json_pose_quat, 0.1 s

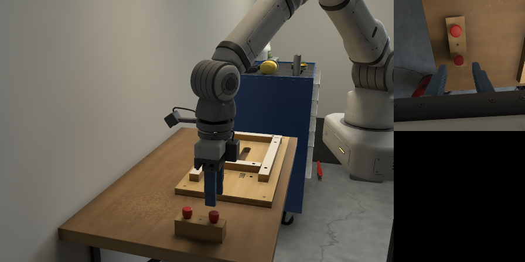R 519 432 98, 0 0 -100, -26 -97 0, 42. Base. Camera 520 1109 439, 5 -95 -30, -100 -5 0
{"arm": {"position": [0.519, 0.432, 0.098], "rotation": [0.002, 0.991, -0.131, -0.001], "gripper": 0.042}, "base": [0.000, 0.000, 0.000]}

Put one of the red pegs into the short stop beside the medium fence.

{"arm": {"position": [0.519, 0.432, 0.083], "rotation": [0.001, 0.991, -0.131, 0.000]}}
